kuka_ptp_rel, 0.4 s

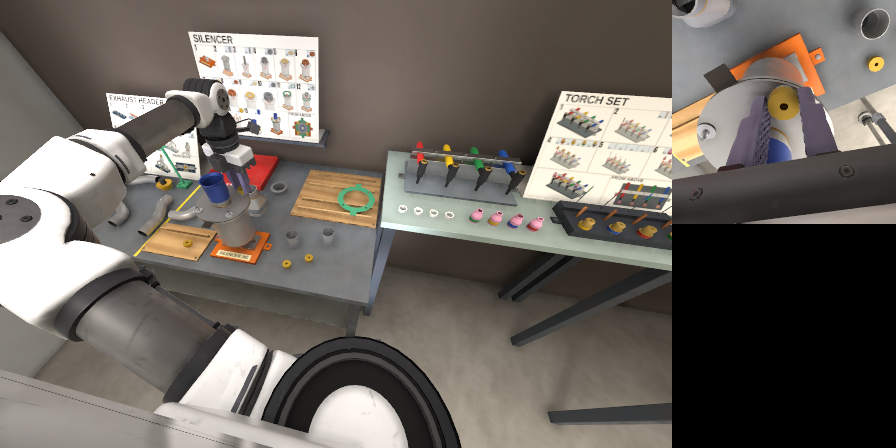R joints -83 112 94 85 68 88 -166, 673 361 210, 0 0 -100, -24 -97 0, 25. Torso joints 560. Base. Head 11 49. Camera 247 16 610, 65 13 -75, 20 -98 0

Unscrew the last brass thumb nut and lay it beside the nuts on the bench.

PTP_REL {A1 0.00, A2 -0.03, A3 -0.10, A4 -0.04, A5 0.03, A6 0.10, A7 0.42}
GRIP(39.7)
